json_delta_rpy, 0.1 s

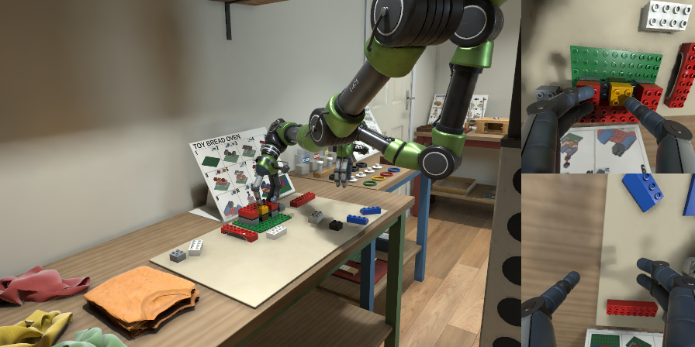R 483 -287 901, 0 1 -100, -19 98 1, 74, tips 0 -46 146, 12 45 147, -12 45 147. L 626 0 880, 1 12 -99, 5 99 12, 39, tips 0 30 145, 12 -26 146, -12 -26 146. Base. Camera -191 996 1317, 62 -74 -26, -77 -63 -4

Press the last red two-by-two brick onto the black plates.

{"left": {"position": {"x": 0.7, "y": 8.9, "z": 5.5}, "rotation": {"roll": -0.4, "pitch": 0.2, "yaw": -1.4}, "grip": 0.44, "index": {"index_x": 0.0, "index_y": -0.9, "index_z": 0.1}, "middle": {"middle_x": 0.0, "middle_y": -0.9, "middle_z": 0.1}}}
